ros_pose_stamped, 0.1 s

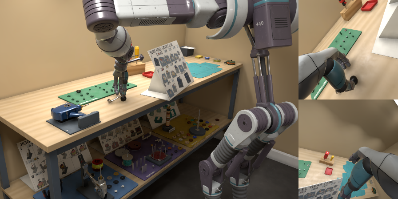R 597 68 567, 0 0 -100, 100 0 0, 119, tips 21 -14 152, 30 130 154, 6 130 155. L 456 472 42, -26 6 -97, -97 0 26, 56, tips 21 -20 153, 34 -96 154, 9 -97 155. Base. Camera -923 989 584, 83 -42 -37, -44 -90 3
right_pose: {position: {x: 0.5971, y: 0.0676, z: 0.5669}, orientation: {x: 0.708, y: 0.707, z: 0.001, w: 0.001}}
right_gripper: {position: 0.1190}
right_thumb: {thumb_x: 0.0213, thumb_y: -0.0136, thumb_z: 0.1519}
right_index: {index_x: 0.0299, index_y: 0.1296, index_z: 0.1536}
right_middle: {middle_x: 0.0058, middle_y: 0.1303, middle_z: 0.1545}
left_pose: {position: {x: 0.4559, y: 0.4725, z: 0.0421}, orientation: {x: 0.699, y: -0.703, z: -0.112, w: 0.070}}
left_gripper: {position: 0.0563}
left_thumb: {thumb_x: 0.0213, thumb_y: -0.0199, thumb_z: 0.1531}
left_index: {index_x: 0.0340, index_y: -0.0963, index_z: 0.1544}
left_middle: {middle_x: 0.0094, middle_y: -0.0970, middle_z: 0.1546}
base: {forward: 0.0000, left: 0.0000, turn_left: 0.000}

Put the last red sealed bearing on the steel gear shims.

right_pose: {position: {x: 0.5972, y: 0.0676, z: 0.5667}, orientation: {x: 0.708, y: 0.707, z: 0.001, w: 0.001}}
right_thumb: {thumb_x: 0.0212, thumb_y: -0.0135, thumb_z: 0.1519}
left_pose: {position: {x: 0.4595, y: 0.4723, z: 0.0621}, orientation: {x: 0.699, y: -0.703, z: -0.112, w: 0.069}}
left_gripper: {position: 0.0669}
left_thumb: {thumb_x: 0.0214, thumb_y: -0.0149, thumb_z: 0.1531}
left_index: {index_x: 0.0340, index_y: -0.1012, index_z: 0.1544}
left_middle: {middle_x: 0.0093, middle_y: -0.1010, middle_z: 0.1545}
base: {forward: -0.0001, left: 0.0000, turn_left: 0.000}
